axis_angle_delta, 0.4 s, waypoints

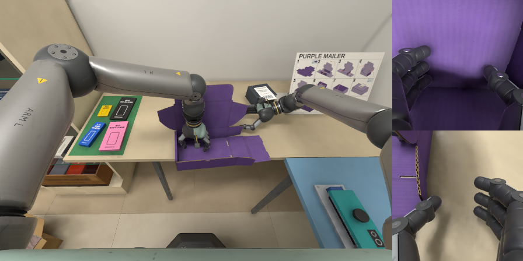R 646 -217 46, 0 86 -50, 98 9 15, 44, tips 0 -31 145, 23 30 146, 0 30 147, -23 30 146. L 523 5 18, -1 -1 -100, -6 100 -1, 73, tips 0 44 145, 23 -43 146, 0 -46 147, -23 -44 147. Base. Head 0 50. Camera 128 -2 593, 64 0 -77, 0 -100 0

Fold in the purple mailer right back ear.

right position: -4.2 3.0 -0.3; rotation: 0.70 0.70 0.12 5.5; gripper: 4.4; thumb: 0.0 0.0 0.0; index: 0.0 0.0 0.0; middle: 0.0 0.0 0.0; ring: 0.0 0.0 0.0
left position: 0.0 0.2 -1.2; rotation: 0.32 0.92 -0.24 0.6; gripper: 5.8; thumb: 0.0 -0.5 0.0; index: 0.0 0.2 0.0; middle: 0.0 0.2 0.0; ring: 0.0 0.2 0.0
base: 0.0 0.0 0.0
